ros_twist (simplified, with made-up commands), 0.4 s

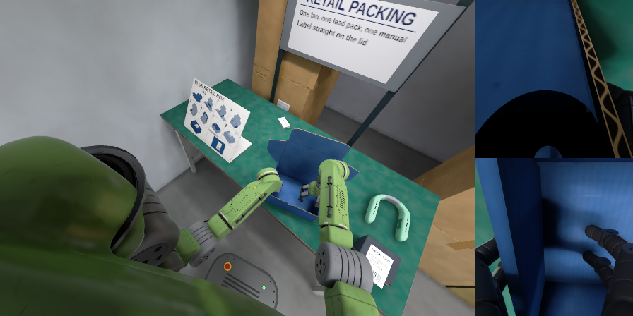R 531 -145 22, 0 -6 -100, -2 100 -6, 76, tips 19 -46 147, 18 46 147, -18 46 146, -18 -46 146. L 532 66 15, 46 1 -89, -1 100 0, 8, tips 18 15 127, 18 -9 125, -18 -8 128, -18 13 128. Base. Camera 98 32 797, 52 26 -81, 44 -90 0

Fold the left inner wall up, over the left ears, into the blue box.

right_twist: {linear: {x: -0.014, y: 0.001, z: 0.075}, angular: {x: 0.03, y: -0.01, z: -0.05}}
right_gripper: {position: 0.076}
right_thumb: {thumb_x: 0.000, thumb_y: 0.000, thumb_z: 0.000}
right_index: {index_x: 0.000, index_y: 0.000, index_z: 0.000}
right_middle: {middle_x: 0.000, middle_y: 0.000, middle_z: 0.000}
right_ring: {ring_x: 0.000, ring_y: 0.000, ring_z: 0.000}
left_twist: {linear: {x: -0.007, y: 0.004, z: 0.052}, angular: {x: 0.00, y: 0.02, z: -0.06}}
left_gripper: {position: 0.013}
left_thumb: {thumb_x: 0.000, thumb_y: 0.012, thumb_z: 0.003}
left_index: {index_x: 0.000, index_y: -0.008, index_z: 0.000}
left_middle: {middle_x: 0.000, middle_y: -0.018, middle_z: 0.008}
left_ring: {ring_x: 0.000, ring_y: 0.015, ring_z: 0.005}
cmd_vel: {linear: {x: 0.000, y: 0.000}, angular: {z: 0.000}}
